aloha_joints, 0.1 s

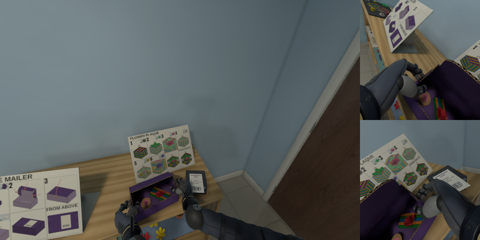R joints 13 33 -53 112 -27 -63 147, 525 -113 110, 66 56 -51, 60 -79 -10, 22, tips 15 28 124, 23 66 125, 7 66 125, -10 41 64, -22 40 57. L joints 14 23 -61 111 -38 -88 156, 493 95 109, 79 -34 -51, -33 -94 10, 22, tips 16 -28 125, 24 -66 126, 6 -66 125, -10 -40 63, -21 -39 58. Torso joints 807. Base. Camera 137 -27 726, 84 -26 -48, -29 -96 0
[0.242, 0.404, -1.068, 1.940, -0.663, -1.531, 2.729, 0.23, 0.016, -0.028, 0.125, 0.024, -0.066, 0.126, 0.006, -0.066, 0.125, -0.010, -0.040, 0.063, -0.021, -0.039, 0.058, 0.220, 0.585, -0.924, 1.961, -0.479, -1.094, 2.564, 0.23, 0.015, 0.028, 0.124, 0.023, 0.066, 0.125, 0.007, 0.066, 0.125, -0.010, 0.041, 0.064, -0.022, 0.040, 0.057, 0.807, 0.000, 0.000, 0.000]

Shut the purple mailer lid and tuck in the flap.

[0.217, 0.423, -1.075, 2.000, -0.676, -1.561, 2.713, 0.33, 0.015, -0.022, 0.125, 0.024, -0.071, 0.126, 0.006, -0.071, 0.126, -0.010, -0.039, 0.064, -0.021, -0.039, 0.059, 0.206, 0.625, -0.936, 2.017, -0.484, -1.121, 2.577, 0.29, 0.015, 0.025, 0.124, 0.023, 0.068, 0.125, 0.007, 0.069, 0.125, -0.010, 0.041, 0.065, -0.022, 0.040, 0.058, 0.807, 0.000, 0.000, 0.000]
